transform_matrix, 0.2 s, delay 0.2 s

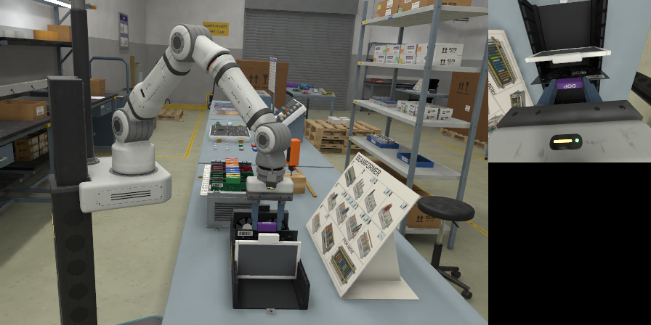R 261 -570 137, 0 0 -100, -91 42 0, 49. Base. Camera -250 -1379 549, 46 85 -26, 88 -46 5
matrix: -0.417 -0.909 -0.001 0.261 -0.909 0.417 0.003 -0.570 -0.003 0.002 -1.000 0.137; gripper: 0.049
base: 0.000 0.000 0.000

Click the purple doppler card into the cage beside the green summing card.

matrix: -0.417 -0.909 0.000 0.261 -0.909 0.417 0.002 -0.570 -0.001 0.001 -1.000 0.211; gripper: 0.040
